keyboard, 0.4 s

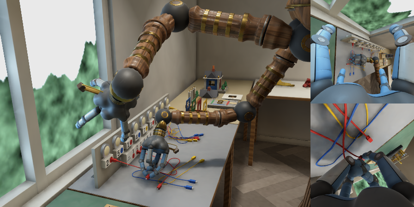R -47 692 1185, -26 77 -59, -31 -64 -70, 0, tips 0 19 150, 13 0 178, 0 -24 110, -14 0 177. L -170 309 955, -33 51 79, -47 -82 33, 195, tips 0 110 179, 110 0 179, 0 -110 179, -110 0 179. Base. Camera 747, -1 29 96, 100 3 0

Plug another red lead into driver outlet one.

R> d1 r11 w10 e4 thumb 0 0 2
